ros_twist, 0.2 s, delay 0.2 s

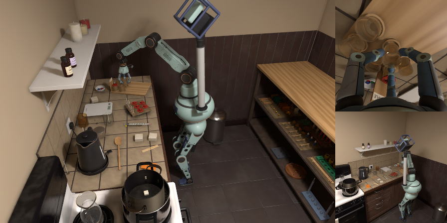R 511 -305 988, 1 -1 -100, -6 100 -1, 38, tips 0 -26 147, 24 15 147, -23 14 146. Base. Camera 328 1704 2034, -8 -81 -57, -99 11 -2

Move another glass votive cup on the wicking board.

twist: {linear: {x: 0.001, y: -0.002, z: -0.035}, angular: {x: 0.00, y: 0.00, z: 0.00}}
gripper: {position: 0.023}
thumb: {thumb_x: 0.000, thumb_y: 0.000, thumb_z: 0.000}
index: {index_x: 0.000, index_y: 0.000, index_z: 0.000}
middle: {middle_x: 0.000, middle_y: 0.000, middle_z: 0.000}
cmd_vel: {linear: {x: 0.000, y: 0.000}, angular: {z: 0.00}}
